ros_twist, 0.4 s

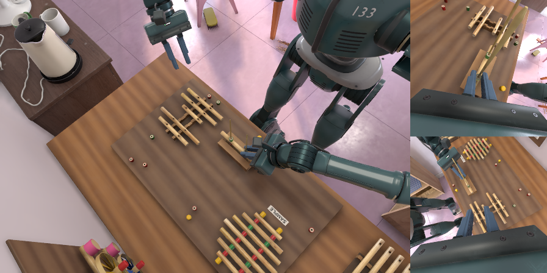R 428 -236 1115, 18 55 -82, 95 -31 0, 25. L 435 24 914, 17 -68 -72, -97 -25 0, 13. Base. Camera 679 217 1721, -21 -36 -91, -72 68 -10

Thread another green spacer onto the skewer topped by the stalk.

right_twist: {linear: {x: 0.000, y: 0.000, z: 0.000}, angular: {x: 0.00, y: 0.00, z: 0.00}}
right_gripper: {position: 0.020}
left_twist: {linear: {x: 0.000, y: 0.000, z: 0.000}, angular: {x: 0.00, y: 0.00, z: 0.00}}
left_gripper: {position: 0.025}
cmd_vel: {linear: {x: 0.000, y: 0.000}, angular: {z: 0.000}}
